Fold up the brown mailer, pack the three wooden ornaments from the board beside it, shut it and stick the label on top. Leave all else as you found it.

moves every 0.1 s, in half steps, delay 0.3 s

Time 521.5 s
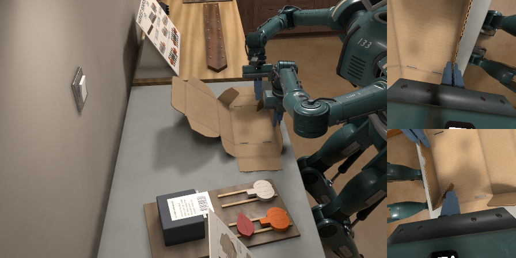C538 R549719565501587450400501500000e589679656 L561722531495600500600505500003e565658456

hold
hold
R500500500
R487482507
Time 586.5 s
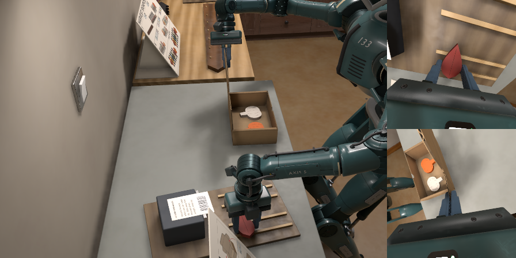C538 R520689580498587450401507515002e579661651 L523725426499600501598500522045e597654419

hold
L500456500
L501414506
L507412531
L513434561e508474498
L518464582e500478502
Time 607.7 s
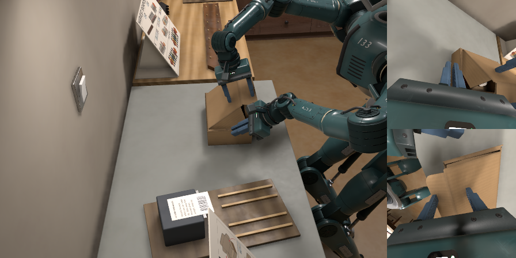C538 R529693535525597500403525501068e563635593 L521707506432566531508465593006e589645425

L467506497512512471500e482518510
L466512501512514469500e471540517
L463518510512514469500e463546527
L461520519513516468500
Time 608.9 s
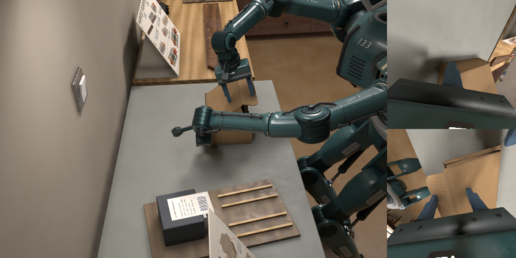C538 R529693535525597500403525501068e563635593 L496718520499577564501436577000e566661454

L498502500
hold
hold
hold
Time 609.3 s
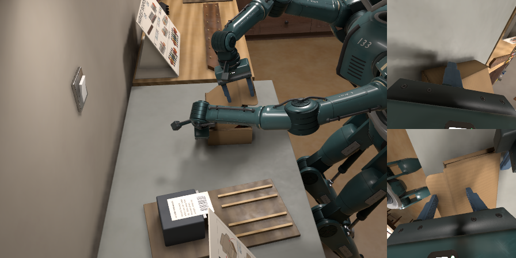C538 R529693535525597500403525501068e563635593 L496722532500577564500436577000e562664466

hold
R502502500 L500500498
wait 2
R493494506500498492497 L505500503500498500500
R486490511500496490494 L511500504500496500500
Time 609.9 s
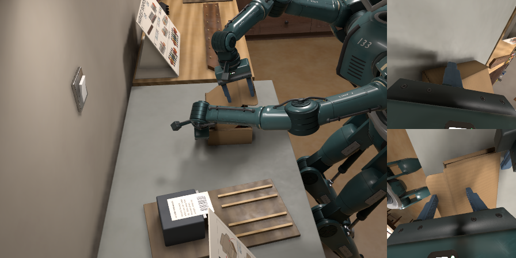C538 R529693535525597500403525501068e563635593 L496722532500577564500436577000e562664466

R492500508500498508500 L509500502
R501512504500500527495
R502516502500500535500e509462543
R500516500498500537495e514456536
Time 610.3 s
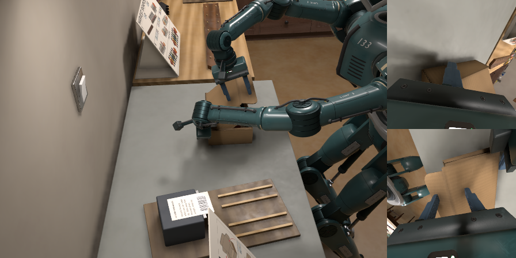C538 R527692536528596500404528499062e563636591 L497722532499577564498436577000e563663464

R500514500498500537500
R500514500500500537494
R498514500500500537500
R496514499500500537490
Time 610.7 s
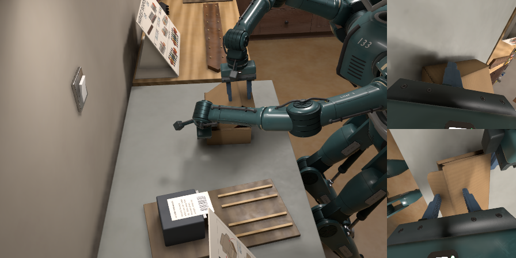C538 R528695536502600499400502499052e565629599 L497722532499577564499436577000e563663463

R496514499500500537494
R496514499500500535493e518466490
R494512499500500535494
R491510498500500535500
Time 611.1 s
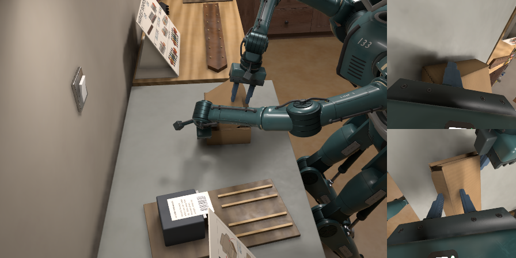C538 R527698536474596500404474499038e568621602 L497722532499577564499436577000e563663463

R493508497499500523500
R494504499
hold
hold
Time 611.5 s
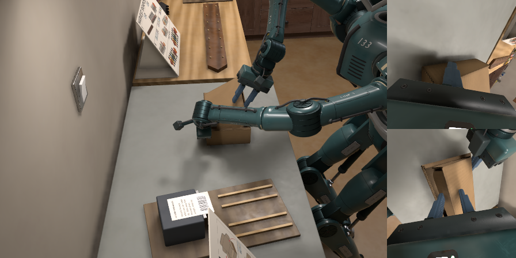C538 R527700536451587499413451499035e572614599 L497722532498577564499436577000e563663463

L502502502
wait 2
R490502500501500504500
R485504499500500508500
R490512500501502514500
R498518500500502518500
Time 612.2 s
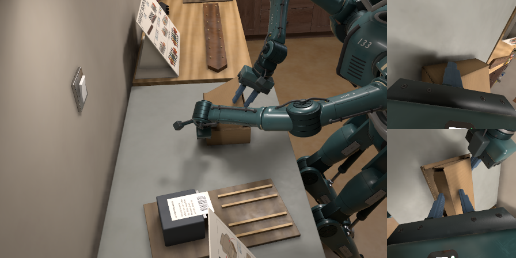C538 R527700536450586498414450499035e572614599 L497722532498577564499436577000e563663463

R502520500500502516500
R504522501501500512497e501502475
R506526501502500500500
R508526500501500485508
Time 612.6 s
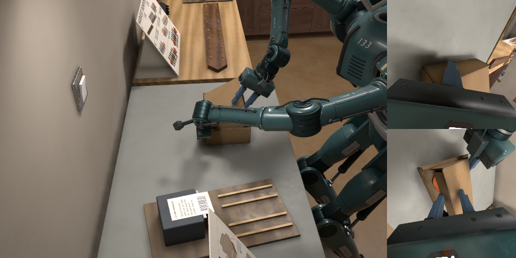C538 R526702536442582498418442499035e572614596 L497722532498577564499436577000e563663463

R508520500501502475500
R508514500501502467516
R508510500500500463500
R513510501500500463510
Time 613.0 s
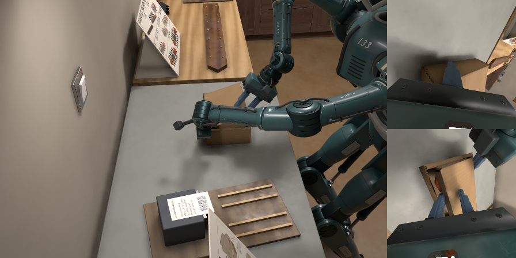C538 R528707536442581498419442499035e572615594 L497722532499577564499436577000e563663463

R516516500502500463500
R515520501502500463504
R512520499500500463500e483540506
R510516500500500465500
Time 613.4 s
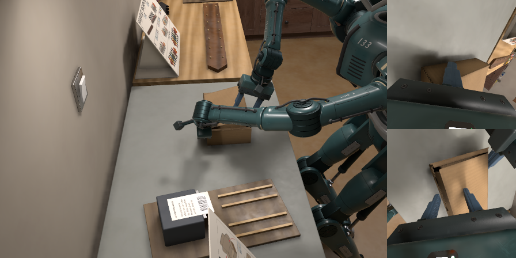C538 R531709536464593499407464499060e568620599 L497722533499577564499436577000e563663463

R508516498500498473500
R506516499501498485500
R504510499501500494500
R504508499
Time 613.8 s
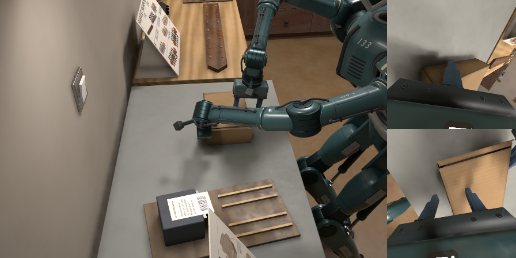C538 R533713536490599500401490499064e565629600 L497722533499577564499436577000e563663463

hold
hold
R499466506 L494460483498502502500
R493428516499500496487e513466522 L490422465495504505510
R475430542 L496420456484506512507
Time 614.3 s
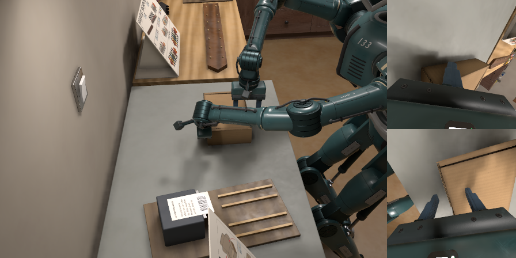C538 R533714536495600500400495499064e564631600 L497722533499577564499436577000e563663463

R460462570502500498479 L505444460477510515508
R451484585501500496500 L504460464473514518500
R450490587500500498483e505506552 L505468468474514520503e513448483
R450490587500500498500e508506547 L508470470474514520500
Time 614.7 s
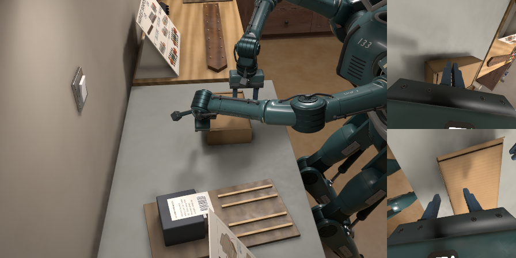C538 R531703541496600499400496499051e566626605 L496709526496580560504440580004e564655459

R450490587502500498483e507510541 L509470467474514520503
R450494587e506512538 L507472468474514520500
R450492589500500498483e505512534 L508470470474514520503
R450490589500500498500 L508470470474512520500
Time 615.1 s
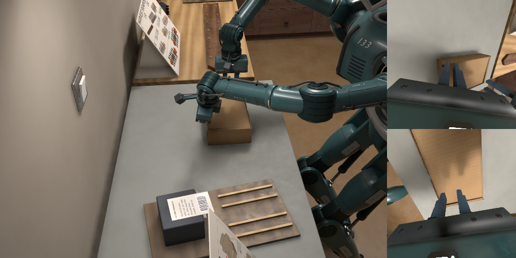C538 R520700560498600499400498499025e567628617 L498702519489589543521459589010e567644454

R454492580 L508470470474512520503
R472496547 L506472470474514520500
R491498516 L506474470474514520500
L506476470474514520500
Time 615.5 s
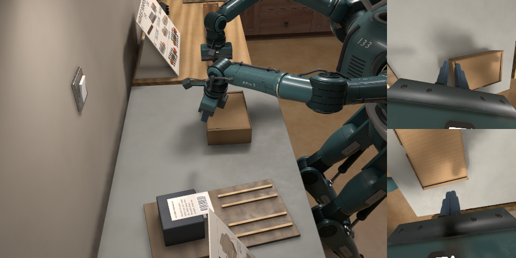C538 R509697580500600499400500499000e568631625 L500695512478594527535482592016e571635451

L504478471474512520504
L502480471474512520500
L500484471474514520500e518472496
L500484473474514520500
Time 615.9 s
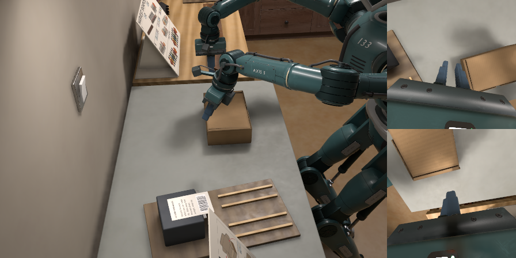C538 R505697586500600499400500498000e568633626 L501690505464593511545507589019e575628448

L500486473471512519500
L498490472472512521500
L498492474474514520500e510498488
L498492472474512520500e508510480
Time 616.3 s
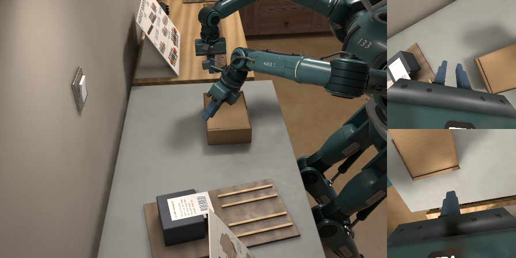C538 R505697586500600499400500499000e568633626 L501686498450587497551532580023e579622446

L498494472474512520503e505516478
L496498474474514520500e506512482
L495498477474514520500e504516483
L496498474474512520500e504526479
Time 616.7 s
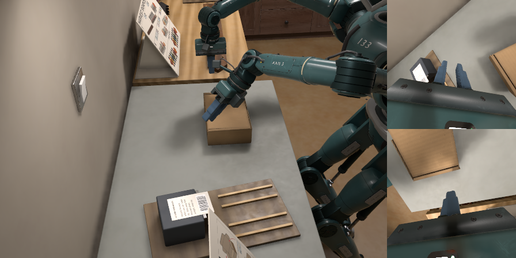C538 R505697586500600499400500499000e568633626 L501684492436576486551555566023e581622444

L496500472474512520500e505532474
L496500472474512520500e506534472
L497502470474512522500e510536469
L499502466474512522500e515540466
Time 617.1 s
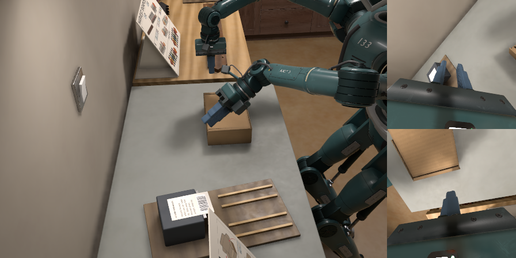C538 R505697586500600499400500499000e568633626 L500683486424561479547575547026e582626439

L500504461474512522500e518548463
L500504453474512522500e527550457
L504506442474512522500e542550450
L510512424478510521500e554552449
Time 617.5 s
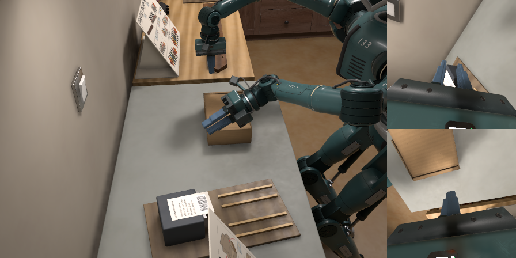C538 R505697586500600499400500499000e568633626 L499683479413543477537589527026e585634432

L515518411486506520500e571554443
L517520402491502516500e579550448
L519520400495500513500
L519520400497500513500
